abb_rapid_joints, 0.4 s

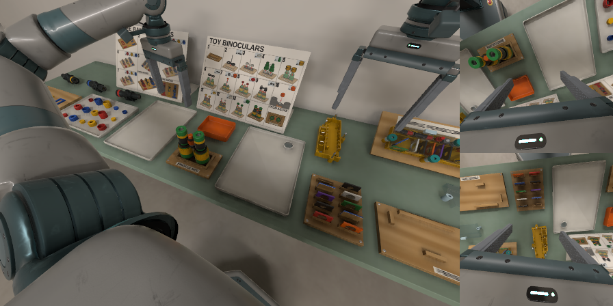R joints 111 12 -89 82 -70 98 -108, 604 12 238, 0 0 -100, 0 100 0, 128. L joints 145 83 -127 110 102 -104 27, 440 544 170, 0 0 -100, 0 100 0, 128. Torso joints 552. Base. Camera 117 51 496, 53 41 -74, 61 -79 0
T_ROB_R: MoveAbsJ [111.1,11.9,-88.9,82.2,-70.3,97.9,-108.2], vmax, fine, tool0;
T_ROB_R: g_MoveTo 128.0;
T_ROB_L: MoveAbsJ [144.6,82.7,-126.7,110.3,101.9,-104.2,27.0], vmax, fine, tool0;
T_ROB_L: g_MoveTo 128.0;
Set_torso [552.0];
Set_base [0.0,0.0,0.0];

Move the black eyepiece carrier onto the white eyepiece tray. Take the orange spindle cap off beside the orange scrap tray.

T_ROB_R: MoveAbsJ [111.2,11.6,-88.9,82.2,-70.2,98.0,-107.9], vmax, fine, tool0;
T_ROB_L: MoveAbsJ [144.7,83.1,-126.7,110.1,101.8,-104.4,26.5], vmax, fine, tool0;
Set_base [-3.0,5.0,1.1];
